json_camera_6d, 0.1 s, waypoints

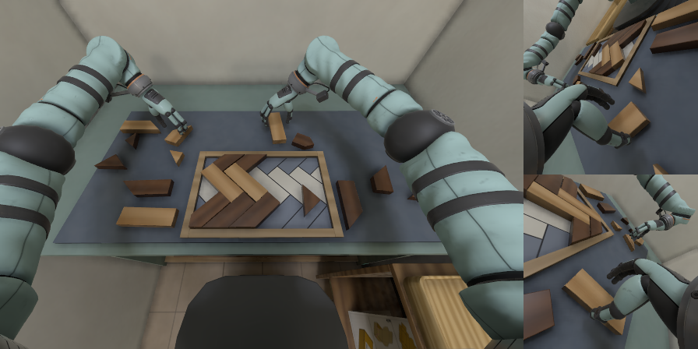R 50 -173 570, 0 53 85, -99 10 -6, 57, tips 13 4 104, 20 74 105, 6 74 106. L -282 -149 553, 0 53 85, -93 -32 20, 57, tips 13 -4 104, 20 -74 105, 6 -74 105. Base. Head 0 45. Camera 449, 0 -53 -85
{"right": {"position": [0.050, -0.173, 0.570], "rotation": [0.113, 0.841, -0.529, -0.994, 0.097, -0.058], "gripper": 0.057, "thumb": [0.013, 0.004, 0.104], "index": [0.020, 0.074, 0.105], "middle": [0.006, 0.074, 0.106]}, "left": {"position": [-0.282, -0.149, 0.553], "rotation": [-0.371, 0.787, -0.492, -0.928, -0.316, 0.195], "gripper": 0.057, "thumb": [0.013, -0.004, 0.104], "index": [0.020, -0.074, 0.105], "middle": [0.006, -0.074, 0.105]}, "base": [0.000, 0.000, 0.000], "head": [-0.001, 0.784]}

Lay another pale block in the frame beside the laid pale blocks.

{"right": {"position": [0.051, -0.170, 0.576], "rotation": [0.103, 0.842, -0.529, -0.995, 0.088, -0.053], "gripper": 0.058, "thumb": [0.013, 0.005, 0.104], "index": [0.020, 0.075, 0.105], "middle": [0.006, 0.074, 0.106]}, "left": {"position": [-0.282, -0.150, 0.554], "rotation": [-0.377, 0.783, -0.495, -0.926, -0.317, 0.205], "gripper": 0.058, "thumb": [0.013, -0.004, 0.104], "index": [0.020, -0.074, 0.105], "middle": [0.005, -0.075, 0.105]}, "base": [0.000, 0.000, 0.000], "head": [-0.006, 0.772]}
